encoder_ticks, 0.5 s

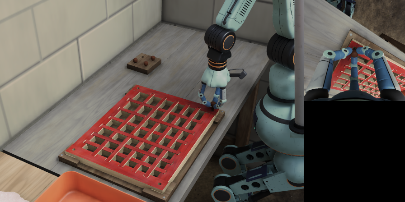R joints -45 -3 141 -14 36 -24, 182 197 67, 0 0 -100, 18 98 0, 13, tips 0 -15 146, 12 7 146, -13 7 146. Torso joints 166. Base. Camera 24 1354 889, 26 -78 -58, -95 -31 0
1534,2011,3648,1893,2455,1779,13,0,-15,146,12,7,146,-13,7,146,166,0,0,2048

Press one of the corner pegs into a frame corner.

1542,2031,3656,1893,2427,1775,0,0,-1,139,-4,-2,136,4,-4,136,166,0,0,2048
